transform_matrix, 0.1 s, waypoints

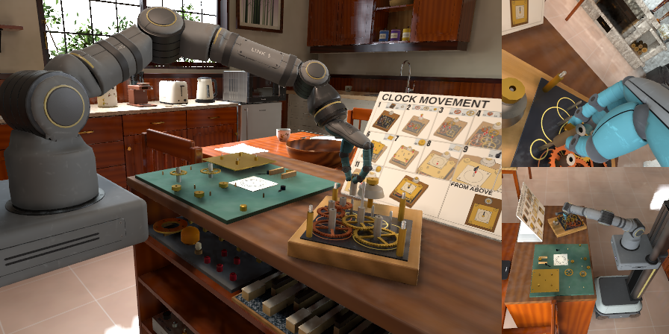R 528 -278 118, 0 -4 -100, -1 -100 4, 5, tips 12 28 104, 21 46 106, 5 45 105. Base. Camera -98 -657 323, 65 71 -26, 74 -67 1
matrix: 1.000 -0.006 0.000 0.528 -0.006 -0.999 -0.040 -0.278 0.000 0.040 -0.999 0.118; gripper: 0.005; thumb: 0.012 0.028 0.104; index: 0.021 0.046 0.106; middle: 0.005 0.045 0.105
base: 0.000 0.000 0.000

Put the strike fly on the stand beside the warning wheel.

matrix: 1.000 0.001 0.004 0.527 0.001 -0.999 -0.044 -0.279 0.004 0.044 -0.999 0.112; gripper: 0.000; thumb: 0.014 0.036 0.102; index: 0.019 0.041 0.104; middle: 0.005 0.043 0.104
